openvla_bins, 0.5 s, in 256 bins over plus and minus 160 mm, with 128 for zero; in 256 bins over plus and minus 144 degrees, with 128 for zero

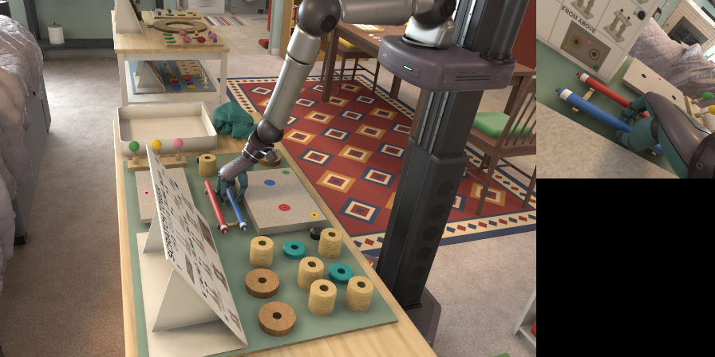R -105 65 1324, -4 90 44, -95 10 -29, 12, tips 15 32 124, 23 59 126, 6 59 125, -10 42 56, -22 42 51. Base. Camera 773, 8 -86 -51

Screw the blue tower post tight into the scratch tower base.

128 128 128 128 128 128 1 128 128 128 128 128 128 128 128 128 128 128 128 128 128 128 128 128 128
